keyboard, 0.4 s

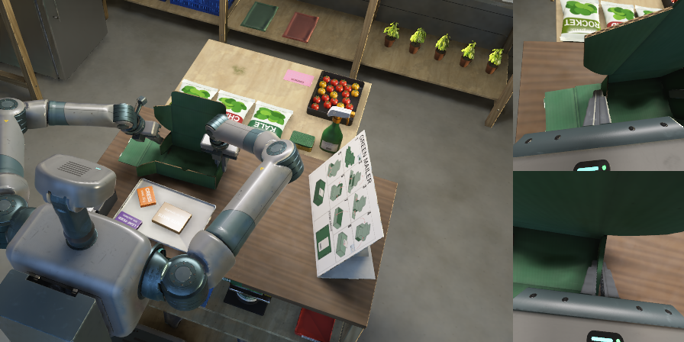R -24 1494 1206, 5 99 16, 96 0 -28, 9. L -259 1470 1301, 36 85 37, 92 -25 -30, 0. Base. Camera 1529, 5 78 62, 100 -7 0

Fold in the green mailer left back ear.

R> x9 L> d46 f3 k1 j5
